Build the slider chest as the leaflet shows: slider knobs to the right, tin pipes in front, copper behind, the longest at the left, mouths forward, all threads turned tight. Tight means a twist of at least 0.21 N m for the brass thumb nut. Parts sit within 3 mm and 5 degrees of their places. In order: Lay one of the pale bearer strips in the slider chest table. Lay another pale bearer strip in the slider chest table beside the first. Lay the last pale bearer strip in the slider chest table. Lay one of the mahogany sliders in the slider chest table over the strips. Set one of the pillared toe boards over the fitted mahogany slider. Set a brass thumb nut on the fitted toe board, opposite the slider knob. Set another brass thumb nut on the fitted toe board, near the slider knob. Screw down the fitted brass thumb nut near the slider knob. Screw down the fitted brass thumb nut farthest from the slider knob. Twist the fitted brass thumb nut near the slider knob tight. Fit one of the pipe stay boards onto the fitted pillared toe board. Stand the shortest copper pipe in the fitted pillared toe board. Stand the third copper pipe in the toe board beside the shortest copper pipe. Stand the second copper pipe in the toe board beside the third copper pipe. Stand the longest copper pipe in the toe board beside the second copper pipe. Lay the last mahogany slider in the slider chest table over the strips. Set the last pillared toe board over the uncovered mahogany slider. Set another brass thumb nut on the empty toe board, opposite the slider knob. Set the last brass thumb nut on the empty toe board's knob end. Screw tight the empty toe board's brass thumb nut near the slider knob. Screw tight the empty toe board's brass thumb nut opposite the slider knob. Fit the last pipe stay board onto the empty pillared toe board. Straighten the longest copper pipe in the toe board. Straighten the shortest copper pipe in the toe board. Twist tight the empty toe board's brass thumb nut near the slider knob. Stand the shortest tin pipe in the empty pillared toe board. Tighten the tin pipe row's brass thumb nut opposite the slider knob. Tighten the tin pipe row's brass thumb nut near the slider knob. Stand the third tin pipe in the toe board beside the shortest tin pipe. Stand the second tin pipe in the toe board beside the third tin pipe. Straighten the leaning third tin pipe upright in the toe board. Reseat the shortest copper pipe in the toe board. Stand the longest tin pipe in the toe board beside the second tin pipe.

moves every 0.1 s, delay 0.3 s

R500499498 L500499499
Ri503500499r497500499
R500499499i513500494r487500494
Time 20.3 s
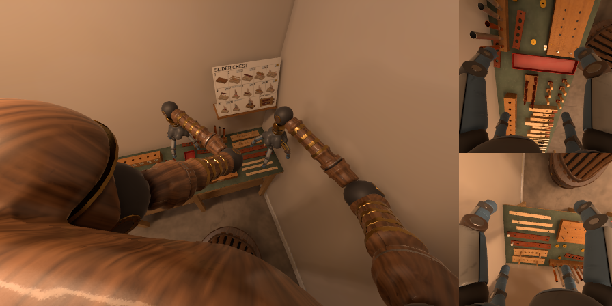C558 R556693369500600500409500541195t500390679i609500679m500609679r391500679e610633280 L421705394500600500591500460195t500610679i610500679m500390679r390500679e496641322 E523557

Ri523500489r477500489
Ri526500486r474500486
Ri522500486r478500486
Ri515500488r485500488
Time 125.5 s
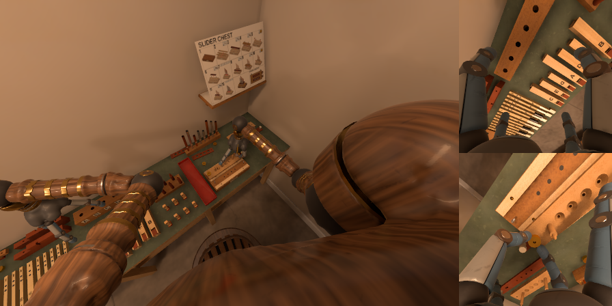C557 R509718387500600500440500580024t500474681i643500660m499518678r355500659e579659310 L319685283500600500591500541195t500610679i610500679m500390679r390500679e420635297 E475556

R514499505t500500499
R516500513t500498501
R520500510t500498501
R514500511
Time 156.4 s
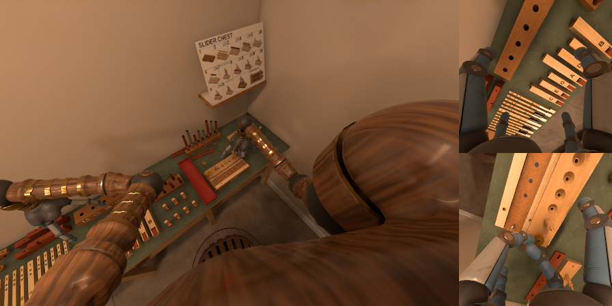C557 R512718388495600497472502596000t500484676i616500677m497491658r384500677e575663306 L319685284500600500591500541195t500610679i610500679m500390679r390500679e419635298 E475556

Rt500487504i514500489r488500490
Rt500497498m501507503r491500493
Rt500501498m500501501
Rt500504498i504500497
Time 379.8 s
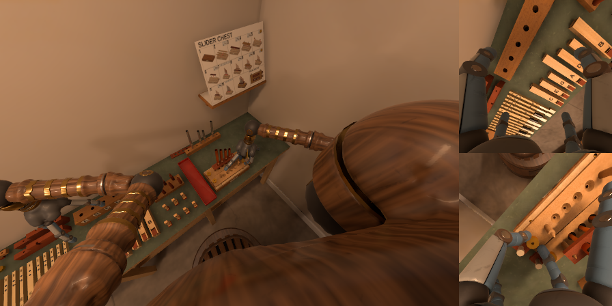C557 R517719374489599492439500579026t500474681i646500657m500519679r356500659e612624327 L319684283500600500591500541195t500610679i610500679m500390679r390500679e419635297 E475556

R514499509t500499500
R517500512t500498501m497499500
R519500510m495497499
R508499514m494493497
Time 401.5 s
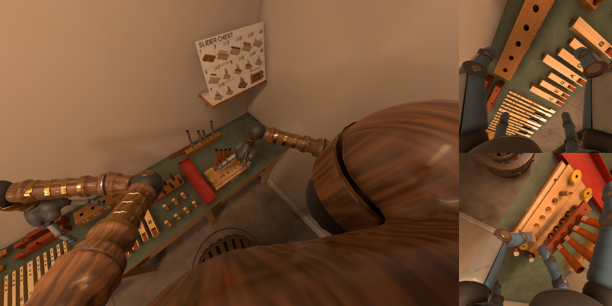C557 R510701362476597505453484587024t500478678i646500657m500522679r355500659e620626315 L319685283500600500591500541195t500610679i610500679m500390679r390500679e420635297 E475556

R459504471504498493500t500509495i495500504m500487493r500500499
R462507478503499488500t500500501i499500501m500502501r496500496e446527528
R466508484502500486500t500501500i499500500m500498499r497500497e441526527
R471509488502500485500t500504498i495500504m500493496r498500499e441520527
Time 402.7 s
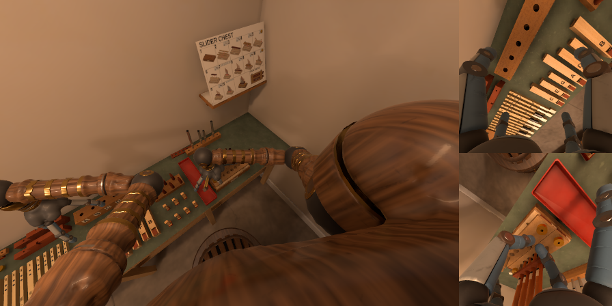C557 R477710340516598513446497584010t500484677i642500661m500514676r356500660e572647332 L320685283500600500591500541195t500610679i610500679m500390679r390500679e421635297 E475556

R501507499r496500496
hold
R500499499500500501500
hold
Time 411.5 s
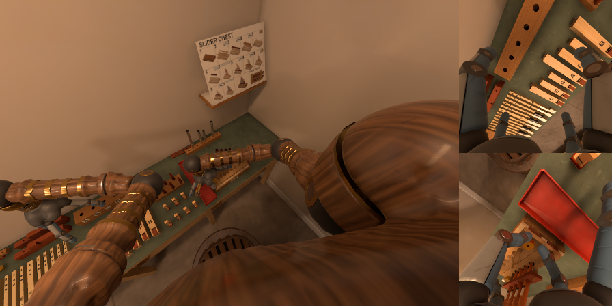C557 R469719336521597513447500585020t500479679i646500657m500520679r356500659e558643340 L320685283500600500591500541195t500610679i610500679m500390679r390500679e421635297 E475556

R521501508t500498501m495498500
R510501512m494493497
R495500516m494492497
R487499505m497496498
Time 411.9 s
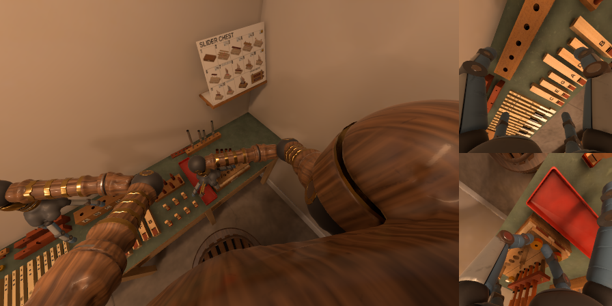C557 R475718337520597513447499585024t500481679i646500657m506525681r356500659e564642340 L320685283500600500591500541195t500610679i610500679m500390679r390500679e421635297 E475556

R486499489m500499500e484502501
R481499486m502501501
R479500490t500505498
R492500487t500508496
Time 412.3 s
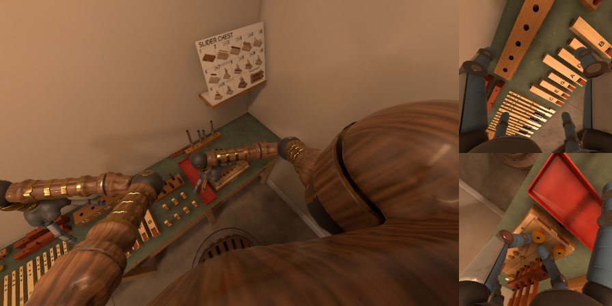C557 R476719342520597513447500585020t500480679i646500657m499519678r356500659e564641340 L320684283500600500591500541195t500610679i610500679m500390679r390500679e420635297 E475556

R507500483t500509496
R514500494t500503498
R515499509t500499501
R519499511t500498501m496499499
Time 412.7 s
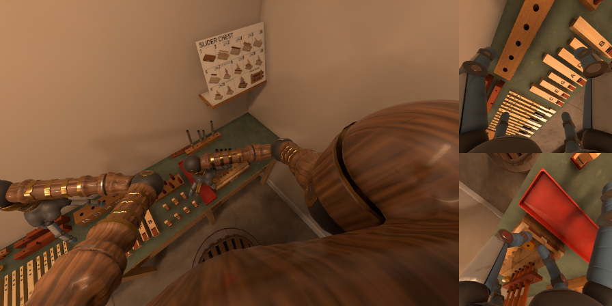C557 R469719338521597513447501585023t500477681i646500657m500520679r356500659e558643340 L320685284500600500591500541195t500610679i610500679m500390679r390500679e420635297 E475556

R521500508m495498499e518493503
R509501512m494493497e507493505
R494500516m495492496e492495506
R487499505m498497498e485500504
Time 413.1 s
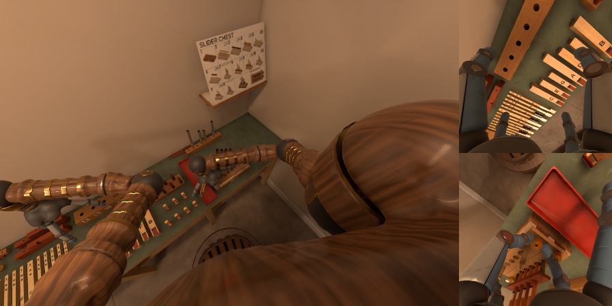C557 R474718337520597513447500585022t500481678i646500657m506523680r356500659e565642339 L320685283500600500591500541195t500610679i610500679m500390679r390500679e421635297 E475556

R486499489m500499500
R481500486m501501501
R480500491m501501501
R492500487t500508496
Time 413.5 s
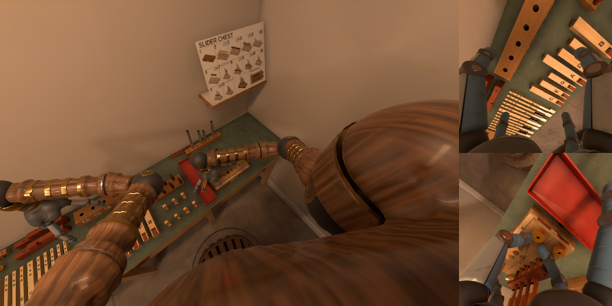C557 R475719342521597513447500585021t500478680i646500657m499519678r356500659e564640341 L320685283500600500591500541195t500610679i610500679m500390679r390500679e420635296 E475556

R507500483t500509496
R514499494t500504498
R515499508t500499501
R519500511e517492504
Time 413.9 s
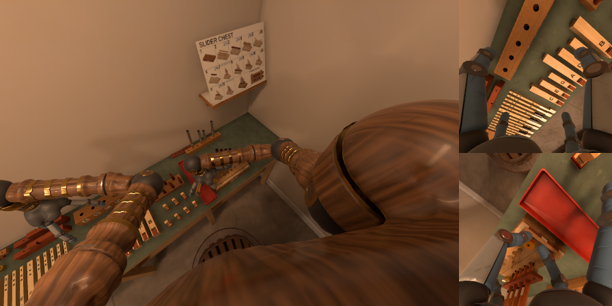C557 R469719338521597513447501585023t500476681i646500657m500519679r356500659e558643340 L320685284500600500591500541195t500610679i610500679m500390679r390500679e420635297 E475556

R521500508m495497499
R509500512m494493497
R494500516m494492497
R487500505m497496499
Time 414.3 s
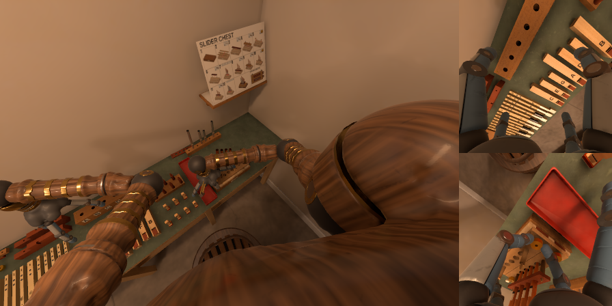C557 R475719337520597513447499585025t500481679i646500657m506525681r356500659e565642340 L320685283500600500591500541195t500610679i610500679m500390679r390500679e421635297 E475556

R486500489m500499500
R482499486m502501501
R480500490t500506497m502501500
R491500487t500508496e491502499
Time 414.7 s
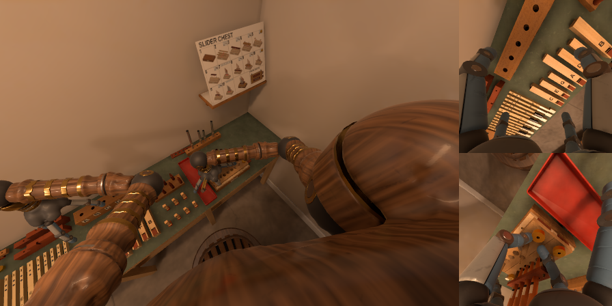C557 R475719342521597513447500585021t500478680i646500657m498519678r356500659e564641341 L320685283500600500591500541195t500610679i610500679m500390679r390500679e420635297 E475556

R506500483t500508496e505501498
R514499494t500503499
R516499509t500499501
R519499511m496500500
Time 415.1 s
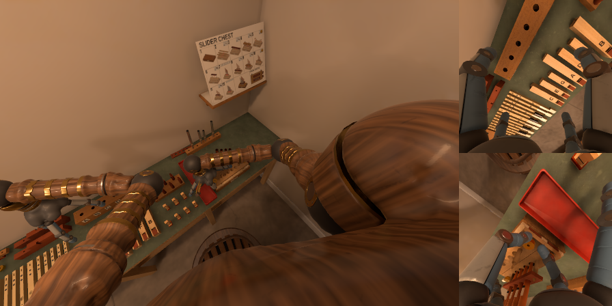C557 R469719337521597513447501585020t500480679i646500657m500519679r356500659e558643340 L320685284500600500591500541195t500610679i610500679m500390679r390500679e421635297 E475556

R521500508t500498501m495498500
R509501512m494494498
R495501516m493491497
R487499505m497497498
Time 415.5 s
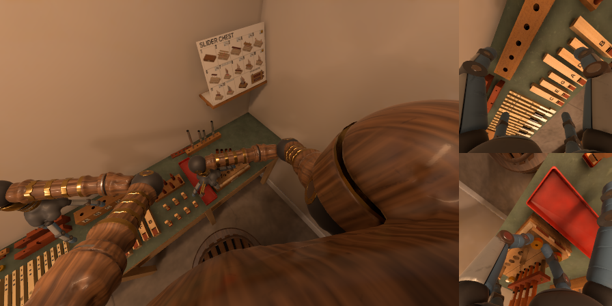C557 R475719337520597513447500585024t500481679i646500657m506525681r356500659e565641340 L320685283500600500591500541195t500610679i610500679m500390679r390500679e421635297 E475556

R486499489m499499500
R482499487m501501500e481503501
R480499490t500506497
R490500486t500509496
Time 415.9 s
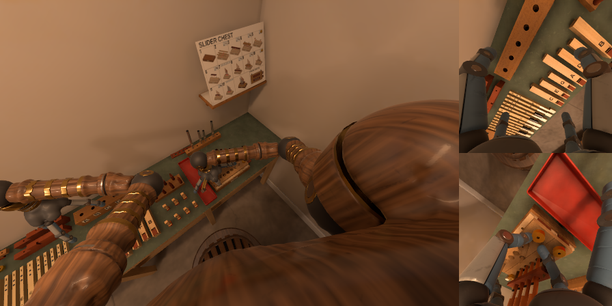C557 R475719342521597513447500585021t500479680i646500657m499519679r356500659e564641340 L320685283500600500591500541195t500610679i610500679m500390679r390500679e420635297 E475556

R506500482t500510496m501500500
R514499494t500504498
R515499509t500499500
R519500511t500497501
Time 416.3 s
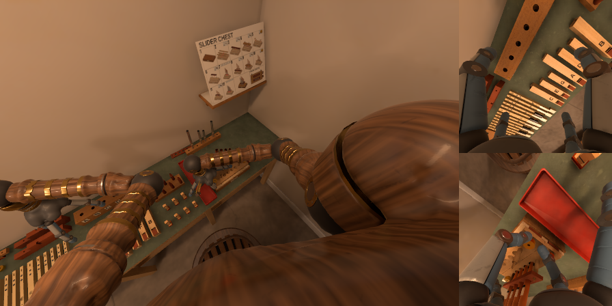C557 R469719337521597513447501585021t500479679i646500657m499520679r356500659e558643340 L320685283500600500591500541195t500610679i610500679m500390679r390500679e421635297 E475556

R522501508m495499500
R515501509m488495499
R507502511m481492498e501495505
R502501507m487491497
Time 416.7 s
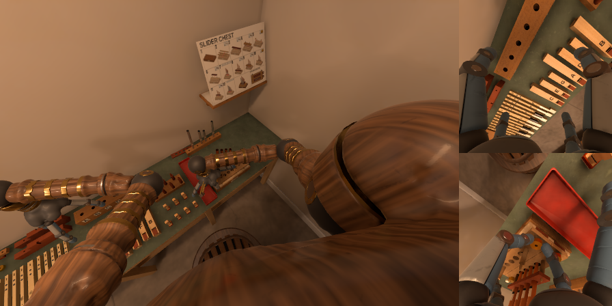C557 R475719337520597513447500584023t500482678i646500657m510524680r356500659e564642340 L320685283500600500591500541195t500610679i610500679m500390679r390500679e421635297 E475556

R500499503m498497499
Rm502500500
Rm504502500
hold
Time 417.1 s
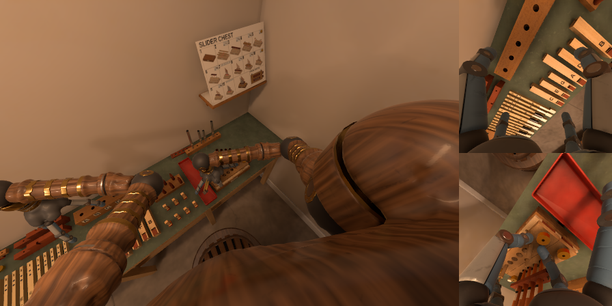C557 R478719341520597513447500585019t500480679i646500657m497519679r356500659e567640340 L320685283500600500591500541195t500610679i610500679m500390679r390500679e420635297 E475556

Rm501501500
Rt500494501m500506501
Rt500493501m500507501
Rt500494500
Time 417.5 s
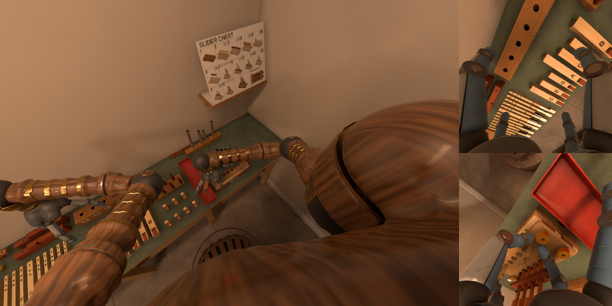C557 R478719341520597513447500585019t500480678i646500657m500519678r356500659e567640341 L320685283500600500591500541195t500610679i610500679m500390679r390500679e421635297 E475556

hold
hold
hold
R498499498
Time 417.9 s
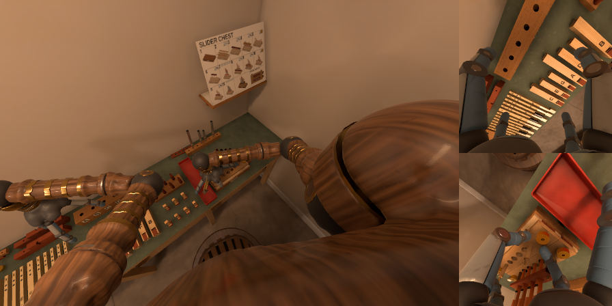C557 R478719341520597513447500585031t500474679i646500657m500525679r356500659e567640340 L320685283500600500591500541195t500610679i610500679m500390679r390500679e420635297 E475556

R494499495
R492498493
R491498493
R493499494499497502500
R498501497496493506500
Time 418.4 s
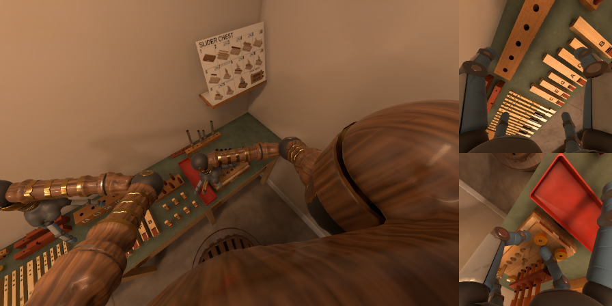C557 R476719340520597513447500585033t500473679i646500657m500526679r356500659e565640340 L320685283500600500591500541195t500610679i610500679m500390679r390500679e420635297 E475556

R502501500493490509500
R504502501493489510500
R503501501495491508500
hold
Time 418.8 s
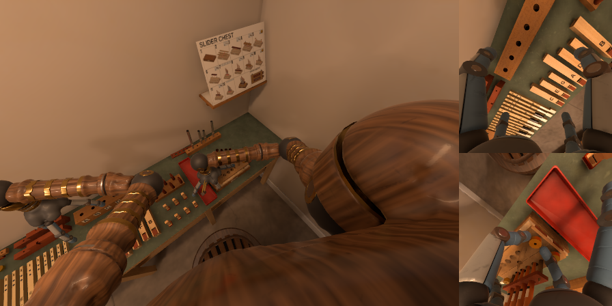C557 R474719338514598510441500581033t500473679i646500657m500526679r356500659e566641340 L320685283500600500591500541195t500610679i610500679m500390679r390500679e421635297 E475556

R500500499499499501500
hold
hold
Rt500505500m500495500r498500498
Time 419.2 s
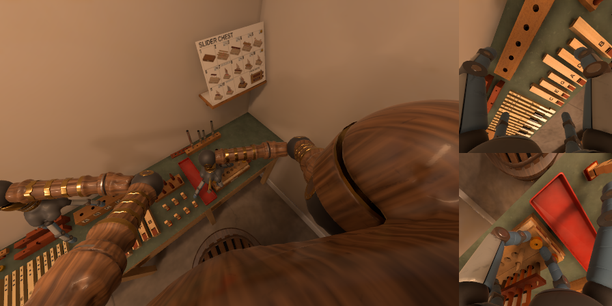C557 R474719338505600505433499574033t500473679i646500657m500526679r356500659e574639339 L320685283500600500591500541195t500610679i610500679m500390679r390500679e420635297 E475556

hold
Rt500505500m500494500
Rt500500501m500494500
Rt500505497i500500501m500492496r498500498
